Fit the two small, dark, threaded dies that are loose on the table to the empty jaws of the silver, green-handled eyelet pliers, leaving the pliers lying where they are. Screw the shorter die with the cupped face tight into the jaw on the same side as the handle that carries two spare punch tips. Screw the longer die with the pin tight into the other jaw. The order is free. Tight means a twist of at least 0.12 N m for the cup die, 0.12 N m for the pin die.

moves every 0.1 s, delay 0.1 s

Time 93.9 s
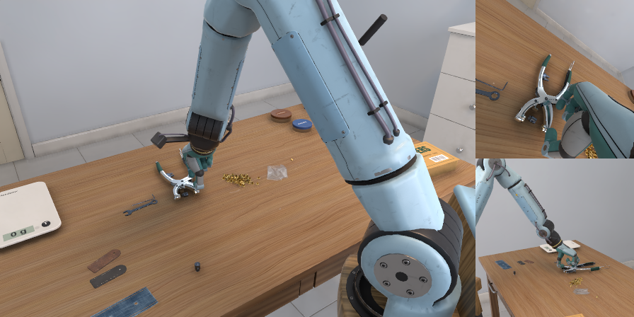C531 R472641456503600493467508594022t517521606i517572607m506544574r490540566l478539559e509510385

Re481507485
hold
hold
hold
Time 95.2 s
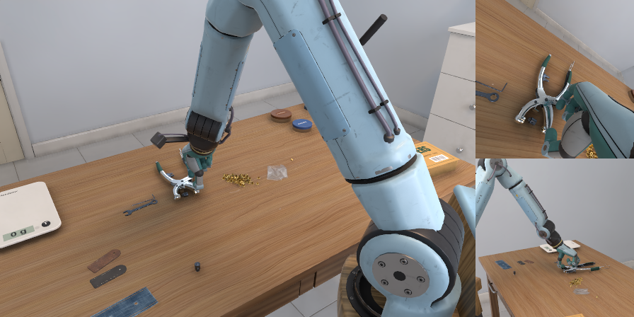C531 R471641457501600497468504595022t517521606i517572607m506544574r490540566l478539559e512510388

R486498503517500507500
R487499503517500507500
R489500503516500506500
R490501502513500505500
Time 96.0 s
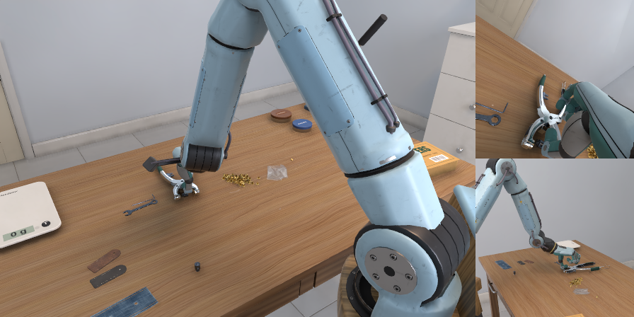C531 R464642461491596527469472591022t517521606i517572607m506544574r490540566l478539559e511514397

R502508496
R503505494
R504505492t501498502
R504504491t500496502
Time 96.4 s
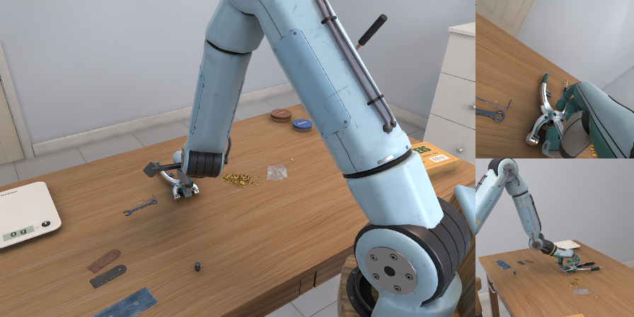C531 R464644460490596527469471591019t516524605i517572607m506544574r490540566l478539559e510515398

R504504490t500496503
R504503490t500495503
R504503491
R503502492t501495503
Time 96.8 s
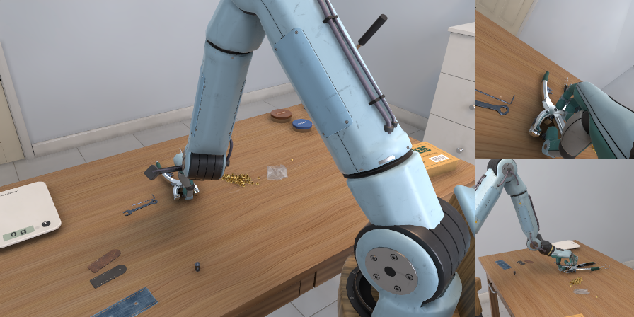C531 R465644457490596527469471591020t516523605i517572607m506544574r490540566l478539559e510515397

R503498494t501495503
R502494497
R499493504t501495503
R497495510
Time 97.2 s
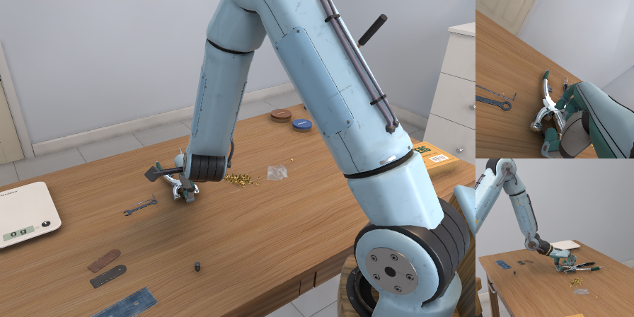C531 R466644455490596527469471591023t517520607i517572607m506544574r490540566l478539559e511514396

R496499511t500500499
R498504507t500503498
R499506503
R501507500
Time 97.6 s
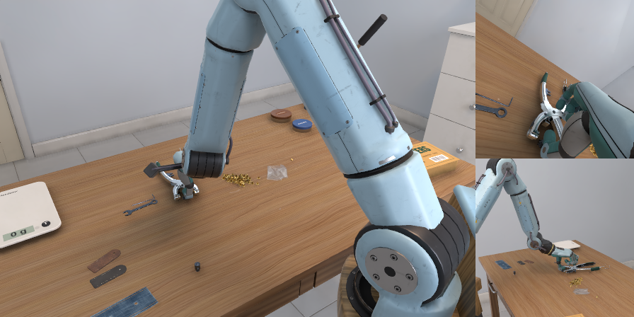C531 R465643458491596527469471591024t517519607i517572607m506544574r490540566l478539559e511515397

R502506497
R503506494
R504505491t500499501
R504505490t499498501
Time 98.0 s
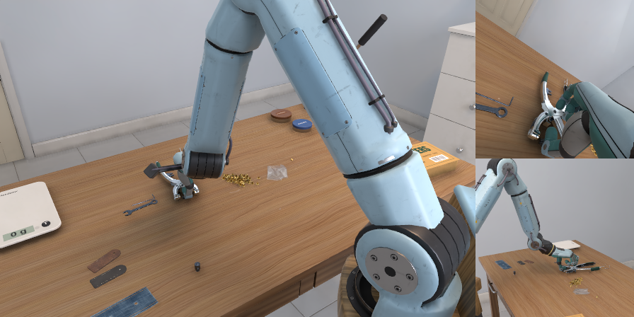C531 R465644458490596527469471591020t517523605i517572607m506544574r490540566l478539559e510515397

R504504489
R504504489t499496502
R504504489
R504503490t500495503
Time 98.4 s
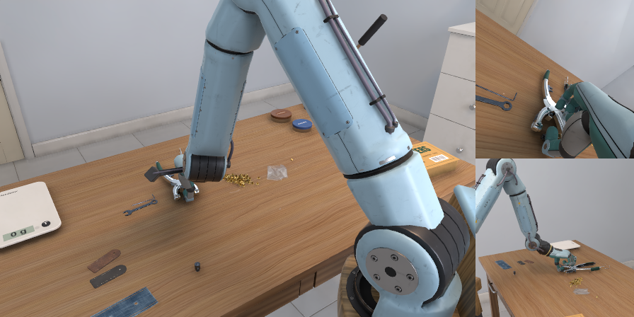C531 R466644455491596527469471591019t516523605i517572607m506544574r490540566l478539559e510514396

R503500493
R503497496t500495503
R502493498
R502489499t501495503
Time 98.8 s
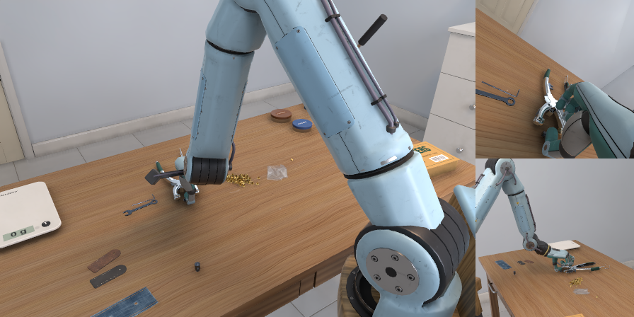C531 R466644453490596527469471591021t516522606i517572607m506544574r490540566l478539559e511514395

R501490499
Rt500501499
Rt500503498
Rt500503498
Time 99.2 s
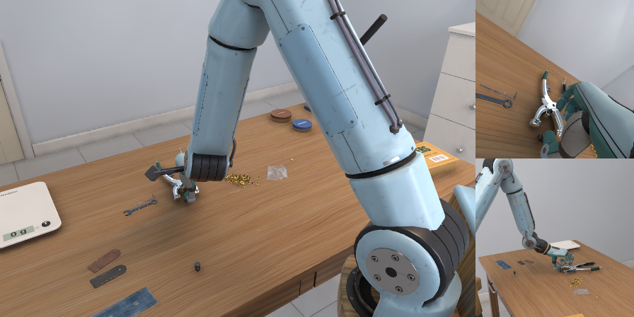C531 R467641453491596527469471591025t517518608i517572607m506544574r490540566l478539559e512512393

hold
hold
R506497498495500498500t500503500i500497500
R512496496490500497500t500505500i500495500
R516495494485501495500
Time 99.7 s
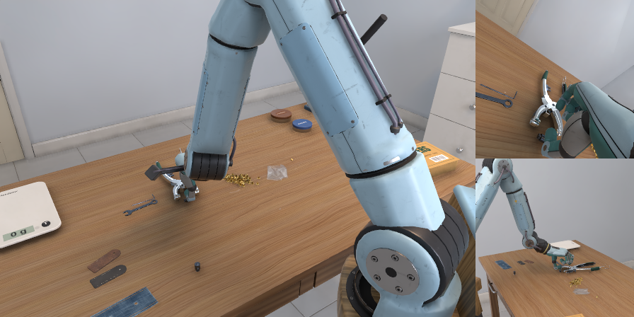C531 R467641452491596525469473591020t517522607i517571608m506544574r490540566l478539559e512512393

R518495493484501495500t501503500i501496500
R518495493483500494500
R517495493484500495500t500502500i500498500
R512496495488500496500t500499500e508493492
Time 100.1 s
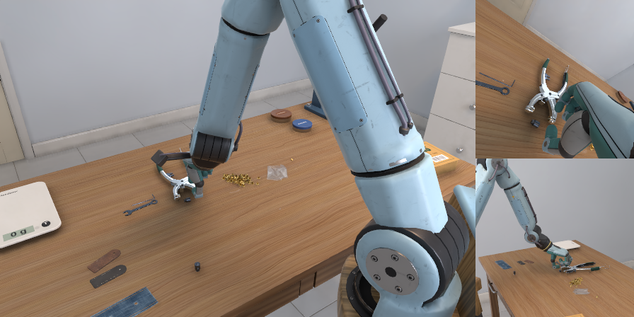C531 R473640450498600508469492595014t517526607i518566608m506544574r490540566l478539559e518508390

R506497497t500501499i500497499m500500499r500500499l501500499e505496497
Ri500500501m499500500r500501500l501500500e502499500
Rt500501500i500499500
Rt500501500i500501500m500500501r500500501l500500501
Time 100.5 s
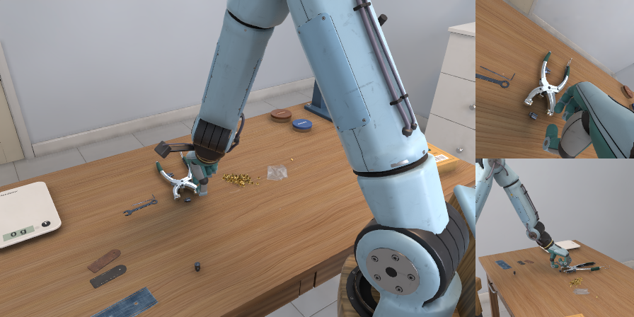C531 R475640449500600500469500595012t517527606i518565608m506544574r490540566l479539559e520506388

hold
R500499501502499501500t500497500i500505500
R496500502505498502500t499493500i499508500
R492500504509497503500t499494501
R487501506512497504500i499503500
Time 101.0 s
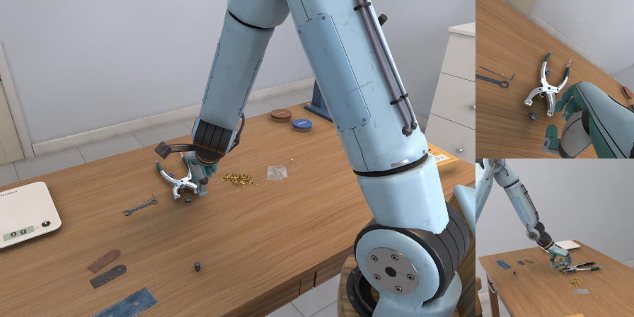C531 R475640449499600502468498595017t517525606i517569608m506544574r490540567l479539560e520506389

R484501507515497506500t500499500
R482502508516497507500
R483502508515496507500
R485501507513497506500
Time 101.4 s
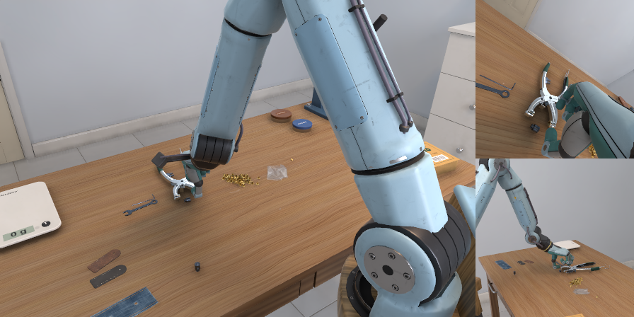C531 R470640452494599516465483592022t517521606i517573608m506544574r490540567l479539560e518509393

R489503505510497504500
R494507502
R498510500
R500511499501500501500
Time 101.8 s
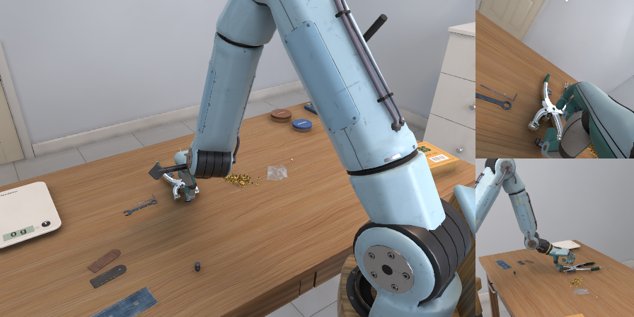C531 R466642455489595528464470588022t517521606i517573608m506544574r490540567l479539560e515513397

R501509498
R502506497
R502504496
R502500497t501497502
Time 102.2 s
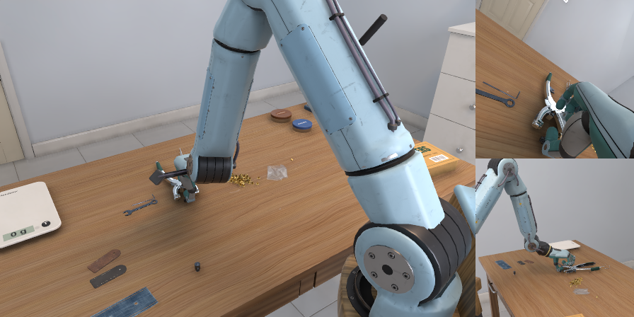C531 R465644454488595528464469588020t516523605i517573608m506544574r490540567l479539560e513514399

R501496498
R501491499t501496503
R504489498498500499500t501502501i501497500
R510490496493500497500t500505500i500495500
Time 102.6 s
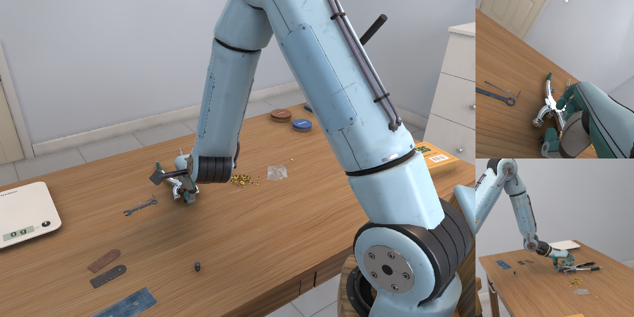C531 R466643454488595528464470588022t517521607i517573608m506544574r490540567l479539560e514514398

R516493493488500495500i500495500
R519495492485500493500t500504499i500496500
R520495491483500493500
R520495491483500493500
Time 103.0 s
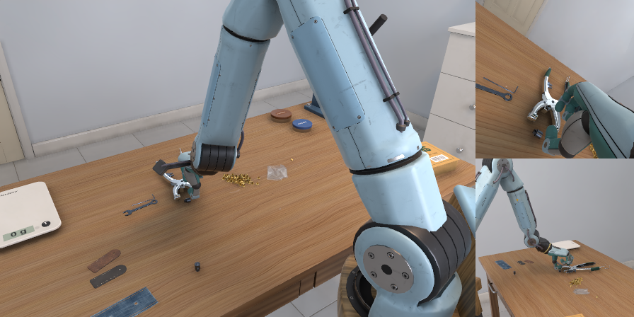C531 R470641452492598518463480591015t517526607i517567608m506544574r490540567l479539560e518509395

R517496491485500494500t500499500
Rt500499500i501497499m500500499r500500498l500500499
Rt500499500i500499500m500499500r500500499l500499500
Rt500501500m500500501
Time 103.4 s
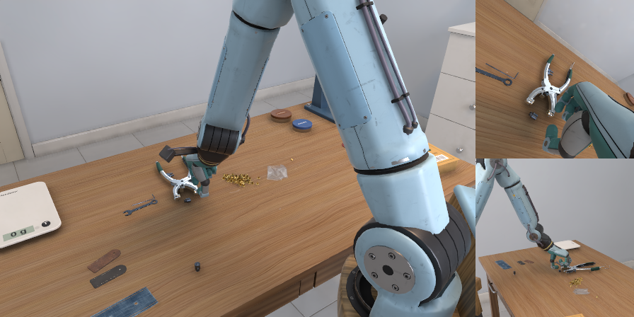C531 R475640448499600501462498592013t517526606i518566608m506544574r490540566l479539559e522506390

Rt500502500i500498500m500500499l501500500
Rt500501500i500501500m500501500r500500501
R500499499t500501500i500501500
R494503497m500500501
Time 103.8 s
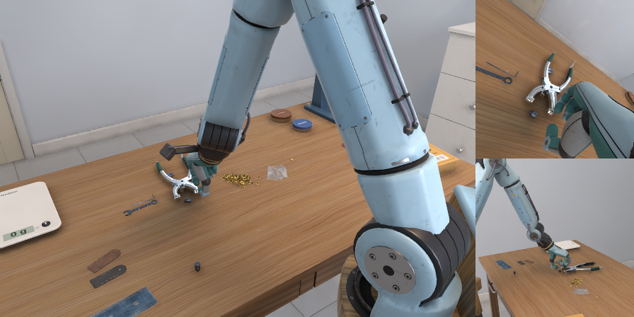C531 R476640448500600500462500592011t517528606i518565608m506544574r490540566l479539559e522506390

R488507495500501500500
R482511493500502500500
R482511492
R486508494500502500500
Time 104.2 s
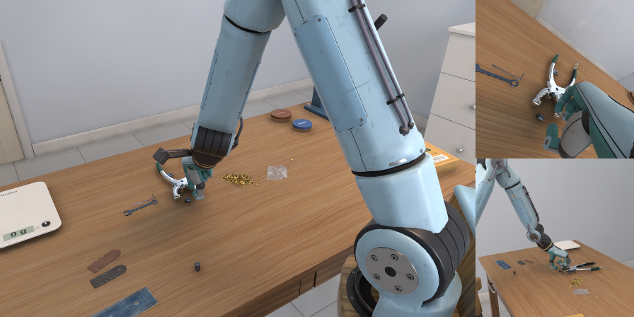C531 R472643447500600500463500593011t517528606i518566608m506544575r490540566l479539559e518507390

hold
hold
hold
hold
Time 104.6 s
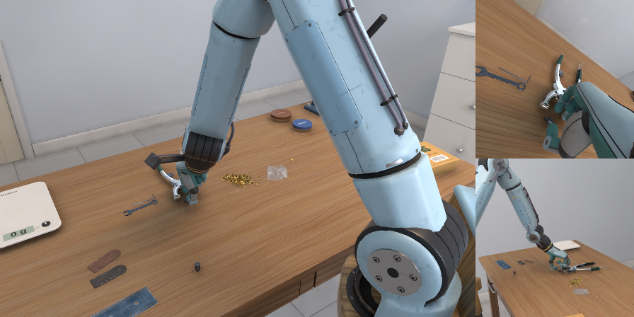C531 R469644446500600500464500593011t517528606i518566608m506544575r490540566l479539559e514509390

R500505499
R500510498499500500500
R501511499
R501506499
R501502500500500500500
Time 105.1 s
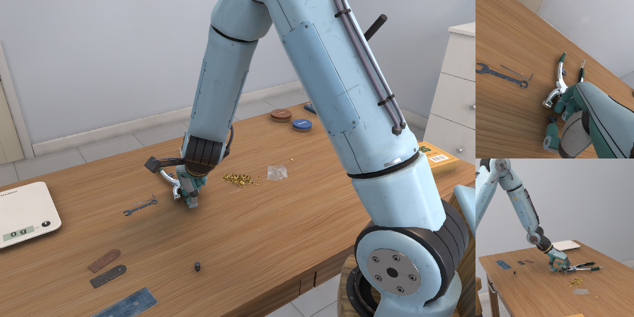C531 R469647446500600500464500593011t517528606i518565607m506544575r490540566l479539559e513510392

hold
hold
hold
hold
hold
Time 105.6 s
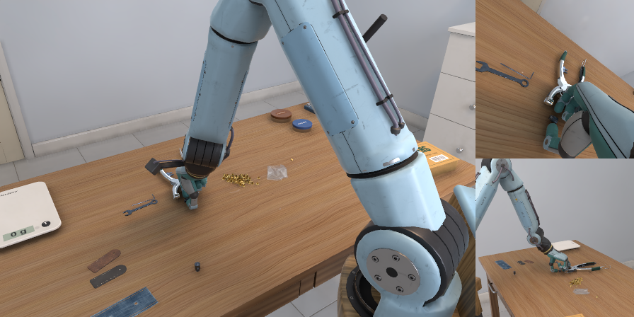C531 R469648446500600500464500593011t517528606i518566608m506544575r490540566l479539559e513511392

R501500499
R501501499
R501502499
R501502500
R501502500
hold
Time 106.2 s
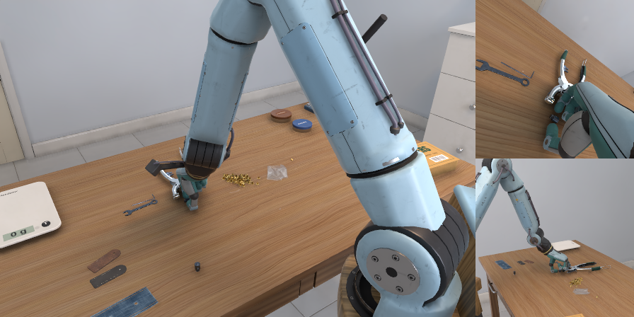C531 R469648446500600500464500593011t517528606i518565607m506544575r490540566l479539559e513511393

R501499499
hold
Ri499501502
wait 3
Rt500502500i500498500
Rt500505500i500495500
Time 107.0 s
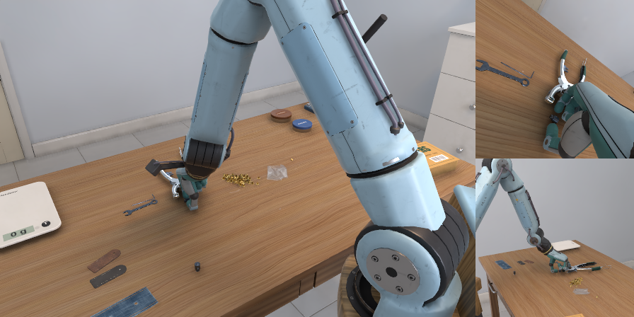C531 R469648446500600500464500593011t517528606i517565608m506543575r490540566l479539559e513511393

hold
R500499499i500495500
Rt500502500i500496500
Ri500496500
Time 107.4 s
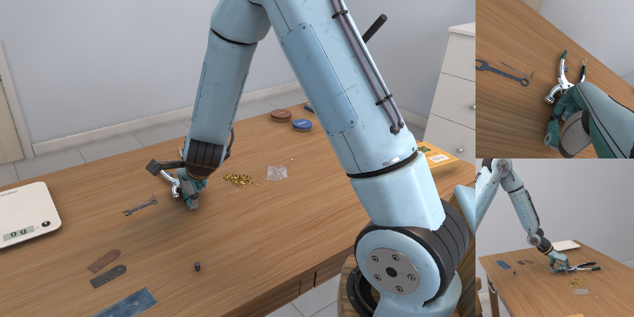C531 R469648446500600500464500593003t517533606i518560607m506543574r490540566l479539559e513511393

Rt500502500i500496500
Ri500498500
Rt501501499i500499499m500500499r500500499
R501500499t501502498i501497498m500500497r500500497l500500498
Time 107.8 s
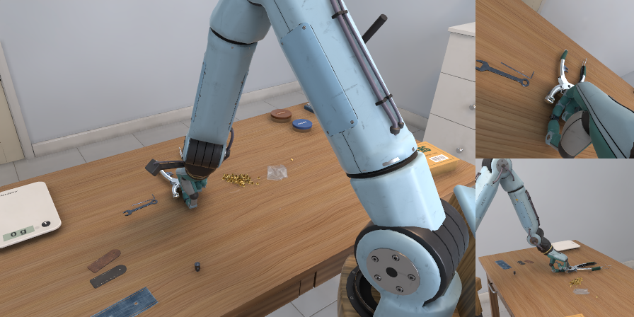C531 R469648446500600500464500593001t517534606i518557608m506543574r490540566l479539559e513511393

Rl500500497
Rt500503499m500500497r500500497
Ri500497499m500500497r500500497l501500497
Rm500500497r500500497
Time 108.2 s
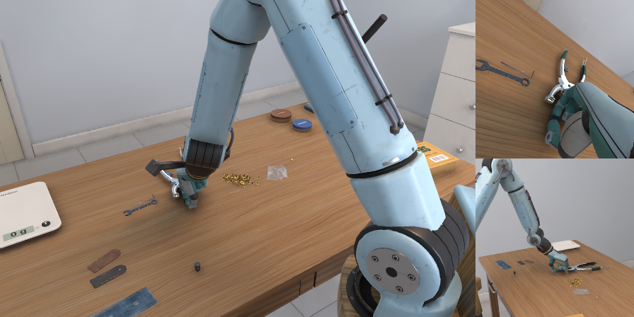C531 R469649446500600500464500593000t518535606i519556607m506544571r490540563l479539556e513511393

Rm500500497r500500497l500501498
Rm500500497l500501498
hold
R501497500m500500497r500501498l500501499
R501494500
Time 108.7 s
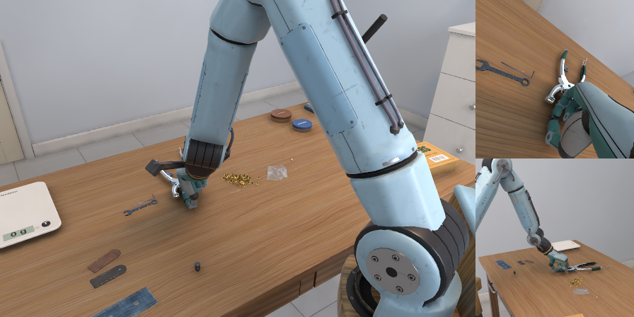C531 R469648446500600500464500593000t517535606i519556607m507544567r490540559l479540553e513511393

R501489500501500500500
R500485499t501504499m500501500r499502499l500500499
R502484500505501501500
R503484501509502503500
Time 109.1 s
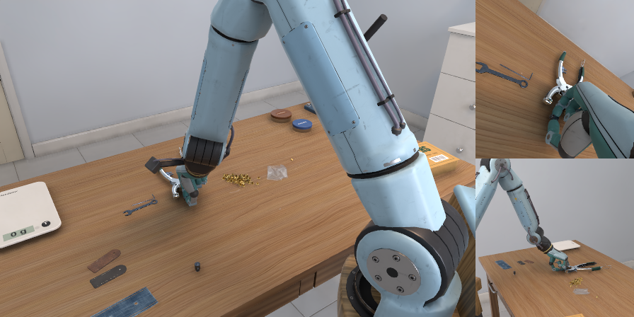C531 R469646446500600500464500593000t517535606i519556607m507544564r490541558l479541553e514510391

R505486502514503505500
R505488503516503506500
R505490503516503506500
R504492503515502506500
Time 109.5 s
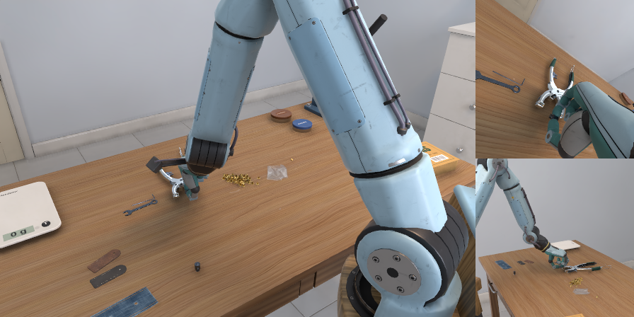C531 R470642447496599512467487594000t518535606i519556607m507545565r490542557l478541552e515508389

R503494501511502504500
R502496500507501503500
hold
hold
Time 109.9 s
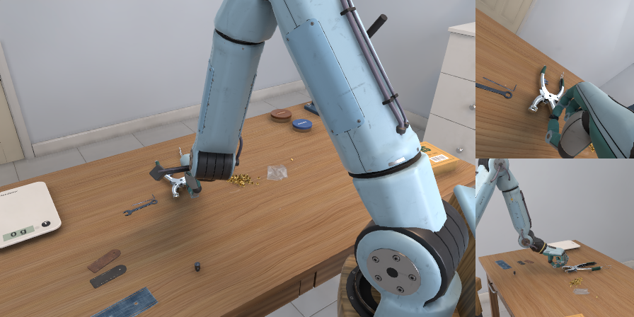C531 R471640448492596526470473591000t518535606i519556607m507545565r490542557l478541552e514509390

hold
hold
R499500501
R497502502499500499500
R493504504
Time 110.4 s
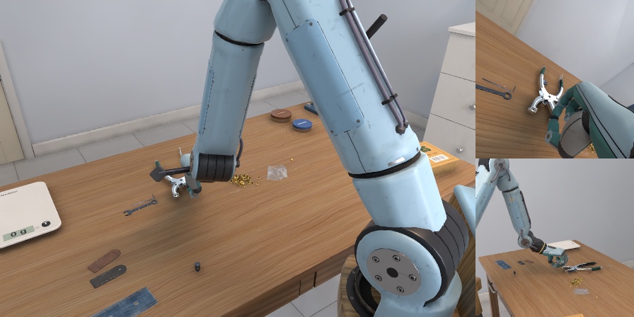C531 R470640449491596527470472591000t518535606i519556607m507545565r490542557l478541552e514509390

R491505505
R489505506
R489507506
R492509504
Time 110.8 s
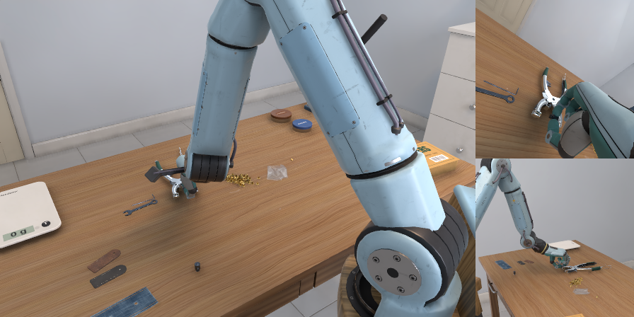C531 R468642450492596526470473592000t518535606i519556607m507545565r490542557l478541552e512511391

R495511502
R498511500
R499510500
R500506500
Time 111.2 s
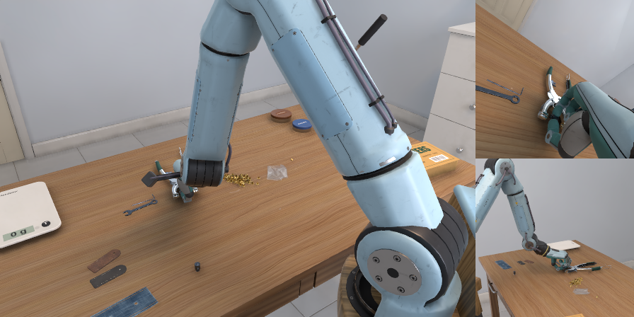C531 R466645451492596526470473592000t518535606i519556607m507545565r490542557l478541552e509514394

hold
R500500499
hold
R499499499
R499499499
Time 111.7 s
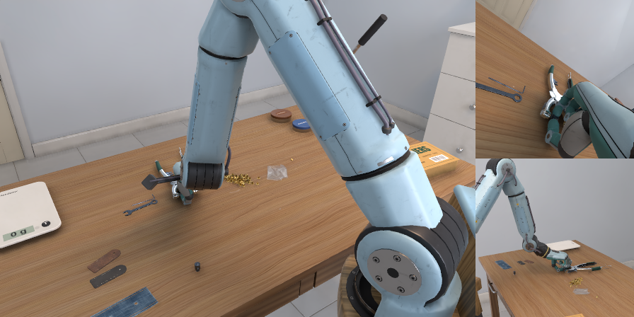C531 R465647451492596526470473591000t518535606i519557607m507545565r490542557l478541552e507515395

R499499499t499503498i501496498
R499499499
hold
hold
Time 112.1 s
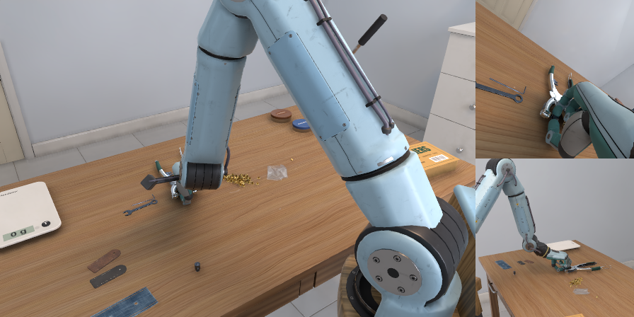C531 R465647451492596526470473591000t517535606i519557607m507545565r490542557l478541552e507515394

R500499499
hold
hold
R501498499502500501500
